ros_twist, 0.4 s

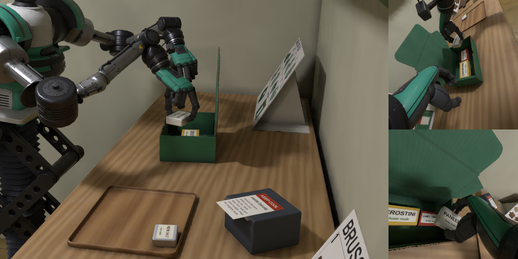R 528 -97 127, -1 -2 -100, 95 -31 -1, 47, tips 15 15 124, 24 77 126, 6 77 125, -10 42 56, -22 42 51. L 484 152 146, 10 2 -100, -52 85 -3, 35, tips 15 -22 124, 24 -72 125, 6 -72 125, -10 -40 67, -21 -39 60. Base. Camera 770 -1414 533, -14 94 -32, 99 16 2

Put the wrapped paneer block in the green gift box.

right_twist: {linear: {x: 0.022, y: 0.237, z: -0.072}, angular: {x: 0.00, y: 0.01, z: 0.83}}
right_gripper: {position: 0.032}
right_thumb: {thumb_x: 0.000, thumb_y: 0.000, thumb_z: 0.000}
right_index: {index_x: 0.000, index_y: 0.000, index_z: 0.000}
right_middle: {middle_x: 0.000, middle_y: 0.000, middle_z: 0.000}
right_ring: {ring_x: 0.000, ring_y: 0.000, ring_z: 0.000}
right_little: {little_x: 0.000, little_y: 0.000, little_z: 0.000}
left_twist: {linear: {x: 0.000, y: 0.000, z: 0.000}, angular: {x: 0.00, y: 0.00, z: 0.00}}
left_gripper: {position: 0.035}
left_thumb: {thumb_x: 0.000, thumb_y: 0.000, thumb_z: 0.000}
left_index: {index_x: 0.000, index_y: 0.000, index_z: 0.000}
left_middle: {middle_x: 0.000, middle_y: 0.000, middle_z: 0.000}
left_ring: {ring_x: 0.000, ring_y: 0.000, ring_z: 0.000}
left_little: {little_x: 0.000, little_y: 0.000, little_z: 0.000}
cmd_vel: {linear: {x: 0.000, y: 0.000}, angular: {z: 0.000}}
